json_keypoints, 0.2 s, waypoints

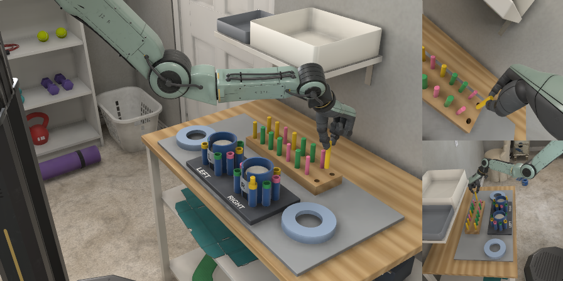R 770 -29 162, 1 0 -100, 89 46 1, 0, tips 19 43 148, 22 70 150, 8 53 79, -13 49 71. Base. Camera 259 -1115 857, 13 85 -51, 98 -17 -4
{"arm": {"points": [769.3, -28.2, 282.0, 761.5, -33.3, 162.0, 779.2, -24.1, 162.1], "thumb": [19.4, 42.9, 148.3], "index": [21.5, 70.4, 150.0], "middle": [8.1, 52.6, 79.5], "ring": [-13.2, 49.0, 71.3]}, "base": [0.0, 0.0, 0.000]}

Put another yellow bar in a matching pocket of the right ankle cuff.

{"arm": {"points": [726.1, -31.9, 309.2, 718.6, -38.9, 189.2, 733.6, -25.7, 189.2], "thumb": [20.7, 52.6, 145.4], "index": [23.3, 60.1, 146.6], "middle": [8.1, 52.5, 78.0], "ring": [-13.2, 49.5, 69.3]}}
